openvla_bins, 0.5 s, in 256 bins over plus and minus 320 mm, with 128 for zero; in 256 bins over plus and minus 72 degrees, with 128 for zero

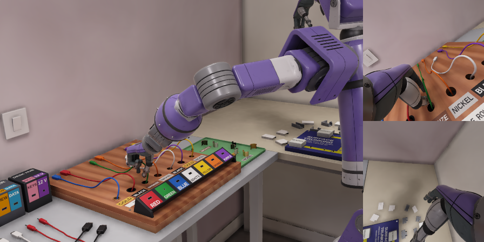R 529 -391 1909, 14 97 -19, -19 21 96, 96, tips 15 -12 123, 21 106 124, 4 106 125, -13 107 122. L -132 165 1440, -7 89 45, 73 35 -58, 4, tips 15 -33 124, 16 -61 125, 7 -44 74, -10 -40 66. Base. Camera 645, -5 -96 -29

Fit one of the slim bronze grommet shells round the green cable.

128 128 128 128 128 128 255 128 128 128 128 128 128 128 128 128 128 128 128 129 129 128 129 142 135 11 128 128 128 128 128 128 128 128 128 128 128 128 128 128 128
